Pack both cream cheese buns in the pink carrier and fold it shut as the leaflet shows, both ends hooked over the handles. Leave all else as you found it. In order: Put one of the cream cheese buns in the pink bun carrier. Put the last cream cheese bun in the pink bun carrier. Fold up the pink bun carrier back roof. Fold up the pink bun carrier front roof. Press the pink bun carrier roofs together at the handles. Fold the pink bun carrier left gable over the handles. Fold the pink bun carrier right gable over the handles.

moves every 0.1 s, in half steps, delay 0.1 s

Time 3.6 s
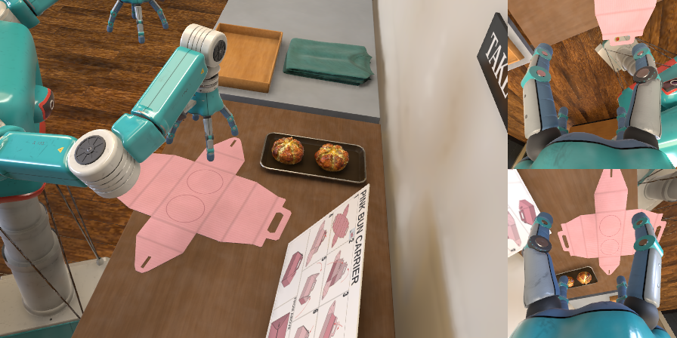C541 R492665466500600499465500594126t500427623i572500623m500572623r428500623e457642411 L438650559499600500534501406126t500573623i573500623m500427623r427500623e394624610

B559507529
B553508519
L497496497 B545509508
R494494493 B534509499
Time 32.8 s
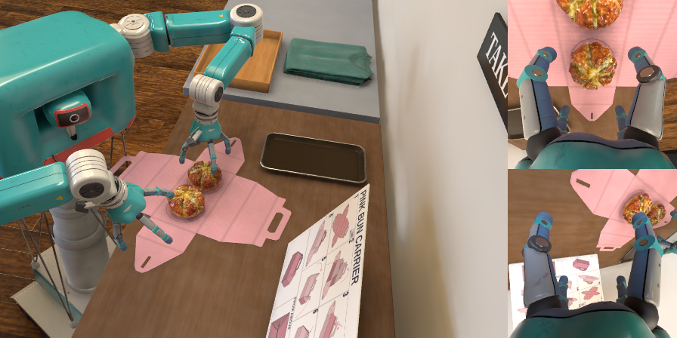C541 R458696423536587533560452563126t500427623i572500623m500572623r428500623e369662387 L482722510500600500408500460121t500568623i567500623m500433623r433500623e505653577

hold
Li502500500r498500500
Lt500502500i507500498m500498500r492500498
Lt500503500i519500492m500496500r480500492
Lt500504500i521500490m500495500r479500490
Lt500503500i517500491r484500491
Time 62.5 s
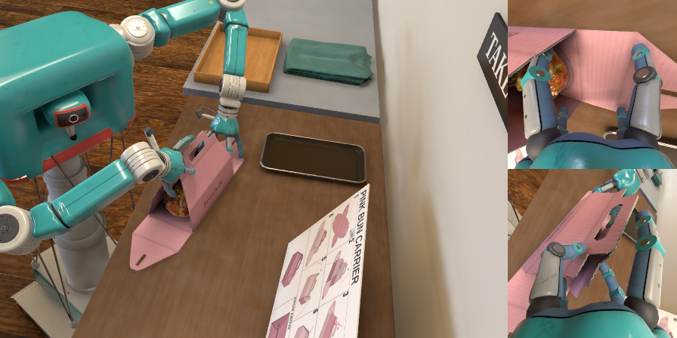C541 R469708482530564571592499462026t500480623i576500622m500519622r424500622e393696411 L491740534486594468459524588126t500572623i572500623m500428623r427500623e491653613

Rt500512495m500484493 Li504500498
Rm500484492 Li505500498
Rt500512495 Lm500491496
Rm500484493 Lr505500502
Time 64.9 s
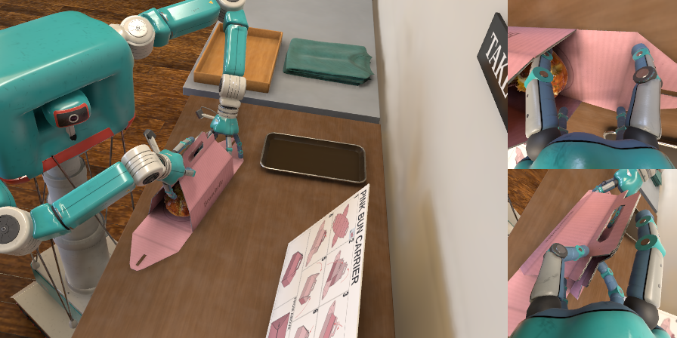C541 R469711482530564571592499462014t500485621i576500622m500513620r424500622e392698412 L490740534486594468460524588126t500571624i573500624m500427623r427500624e491653613

R500524500t500508496m500490495 L505490524495498504500
R498522501t500508497m500492497 L512486532497492505500t500499500r503500501
R498524499m500495498 L515482537499486504500t500503499i506500497r499500499
R499524498m500495499 L515480537502480506500t500504499i508500497m500493497r496500498
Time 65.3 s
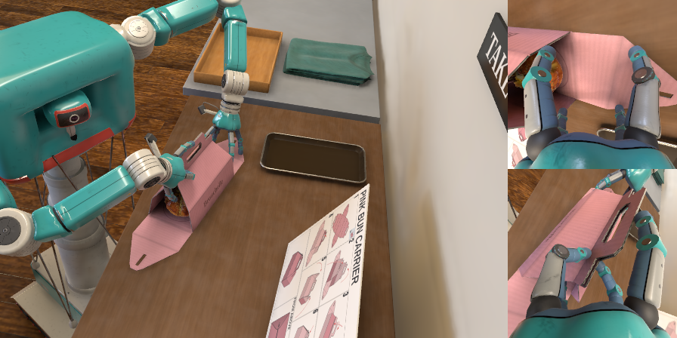C541 R469714483530563571592499462003t500490619i576500621m500507617r425500622e391700412 L493738540486593467455523586126t500569624i572500623m500422621r432500625e487649618

R499526496m500494497 L511482530508476506500i504500499m500501501
R499530498t500504498m500493497 L511484524512474505500t500502499i499500500m500507503r496500498
R499534498t500501500i501500500m500498500r499500500 L512482519514472504500i497500501r498500499
Rt500497502i504500498m500503503r495500498 L510484518514474504500i497500501m500505502
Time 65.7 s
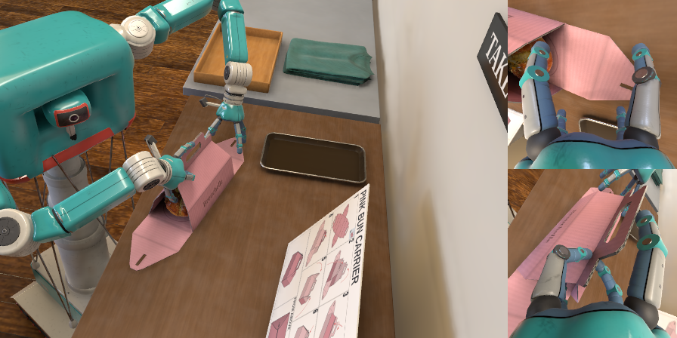C541 R470714482531563572592499462004t500490619i576500621m500507617r425500622e391700413 L495734546488595472438515577126t500573623i574500622m500425622r428500623e483646620

R496530499i507500497r493500496 L503490511
R496524499i507500496r492500496 L501496504502496501500
Ri506500497r493500496
Ri504500497r495500497
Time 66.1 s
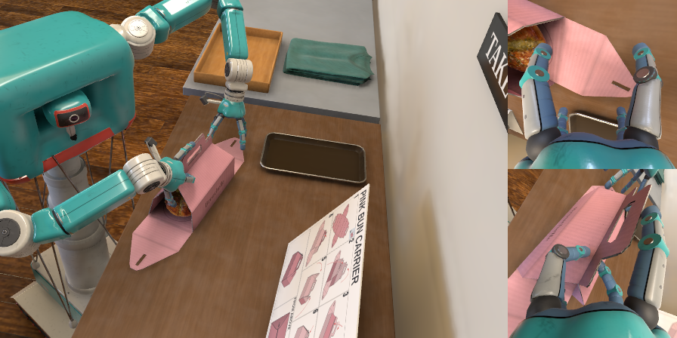C541 R469715482530563571592499462009t500487621i583500618m500509619r417500618e391701413 L496733547489596475433511573126t500573623i573500623m500427623r428500623e483645621

R498516501i503500498r497500498
hold
Ri502500499
hold
Li502500499r497500499
Li508500496r490500496
Li516500492r488500494
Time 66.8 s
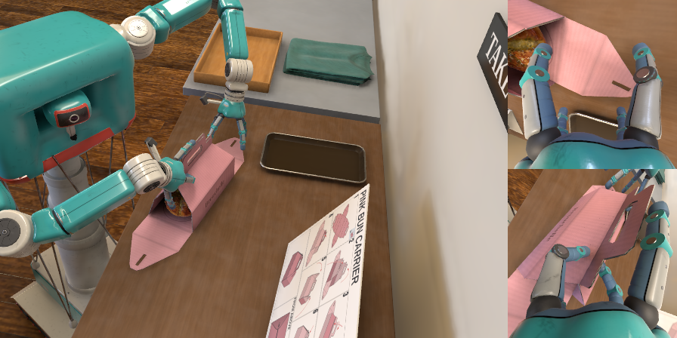C541 R469716482530563571592499462010t500486621i588500615m500510619r413500616e391701413 L496733547489596475433511573126t500573623i573500623m500427623r427500623e483645621

Li516500491r482500488
Li514500490r486500490
Li509500493r488500491
Li507500494
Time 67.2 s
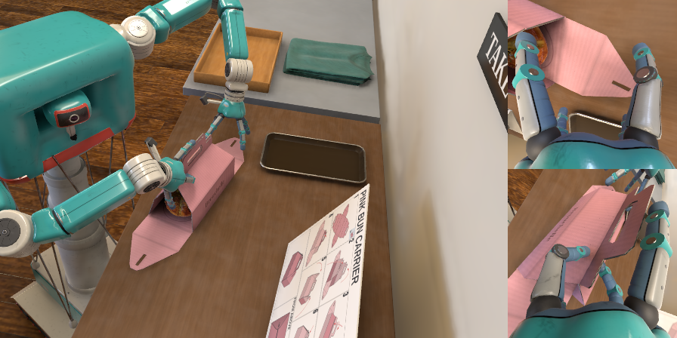C541 R469716482530563571592499462010t500486621i588500615m500510619r413500616e391701413 L496733547489596475433511573126t500573623i591500613m500427623r408500612e483645621

Li504500497
Lt500498500m500503500
L505500509506492498500t500490500m500511500
L511502522514480498500t500488500m500513500
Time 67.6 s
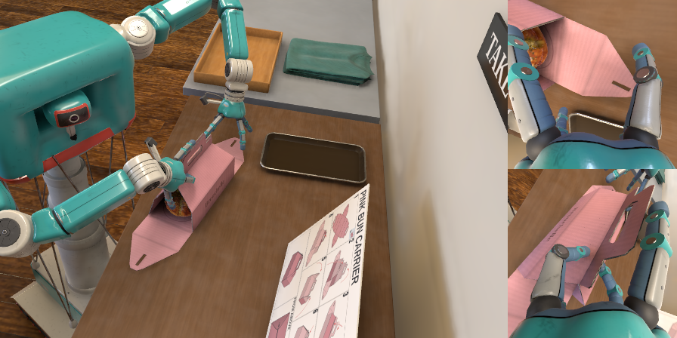C541 R469716482530563571592499462010t500486621i588500615m500510619r413500616e391701413 L496733547489596475433511573126t500572623i596500608m500428623r403500608e483645621

L514504531518472497500t500489500m500512500
L514504531518470497500t500492500m500512500
L514504531518472497500t500494500m500512500
L514504531518472497500t500495500m500512500
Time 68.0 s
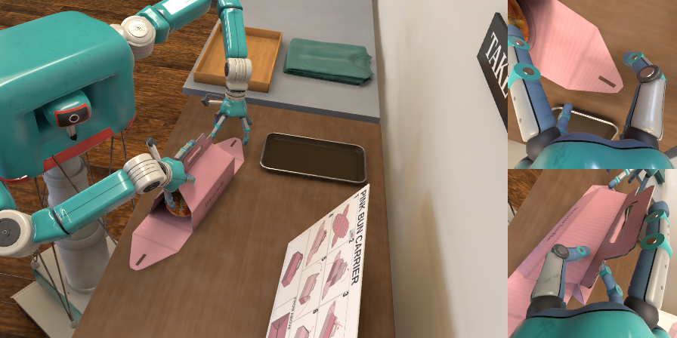C541 R469716482530563571592499462010t500486621i588500615m500510619r413500616e391701413 L499734554495599486419504559099t500558623i596500608m500445623r403500608e482645621

L514504531518472497500t500494500m500512499
L513504530518472497500t500493500m500512495
L510504520513480496500t500492500m500511493
L505502509506492498500t500492500m500506495
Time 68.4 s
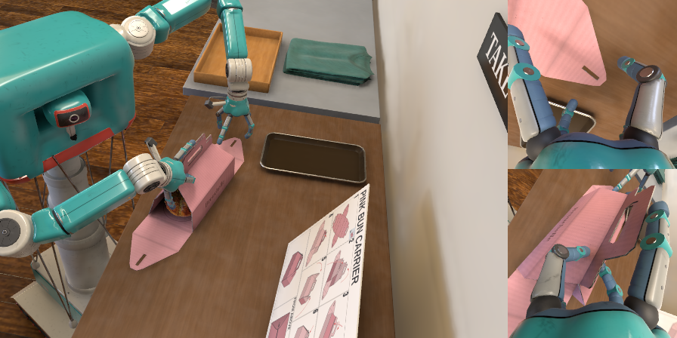C541 R469716482530563571592499462010t500486621i588500615m500510619r413500616e391701413 L502735560500600499409500542076t500550623i596500608m500460620r403500608e483645621

Lt500492497m500502497
Lt500492495
Lt500495496
Lt500495496
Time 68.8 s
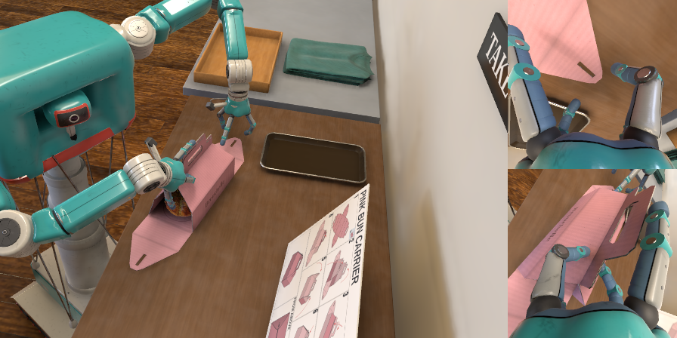C541 R469716482530563571592499462010t500486621i588500615m500510619r413500616e391701413 L502736561500600500408500540062t500540620i596500608m500464616r403500608e483645621

Lt500497500i499500501m500505499r501500501
L502512501t500499499i500500499m500501500r501500500
L507532502t500501500i500500499m500499500
L507542502t500499498i501500499r499500499e517514489
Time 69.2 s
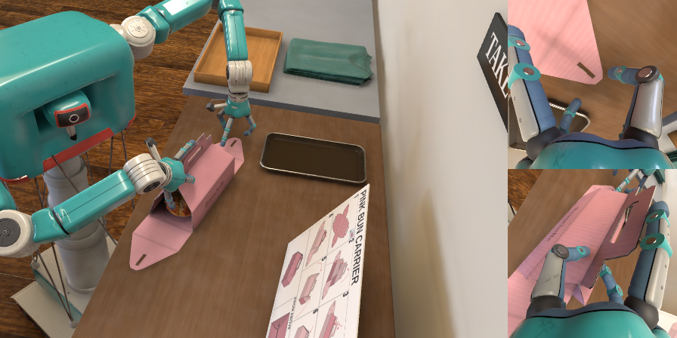C541 R469716482530563571592499462010t500486621i588500615m500510619r413500616e391701413 L502738561500600500408500540057t500536618i595500609m500466616r405500610e483646621

L504540501r497500497e518514484
L502532501r497500497
L501526502r497500497
L500520500r498500498
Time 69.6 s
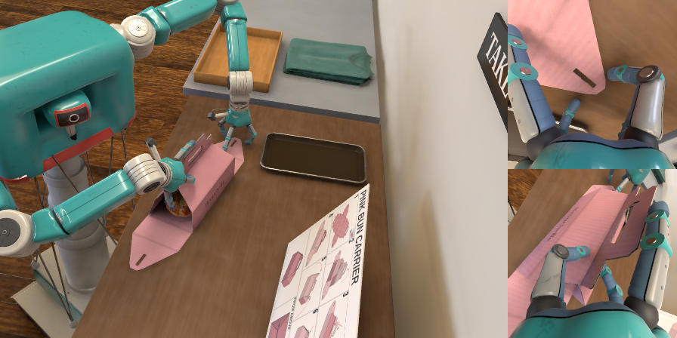C541 R469716482530563571592499462011t500486621i588500615m500511620r413500616e391701413 L503746561500600500409500540057t500535616i597500608m500464616r406500611e487649618

L502522499t500501501r498500498
Rt500502499m500498499 L502522499
Lm500500502
Lt500500503r498500498
L500520500t500500504
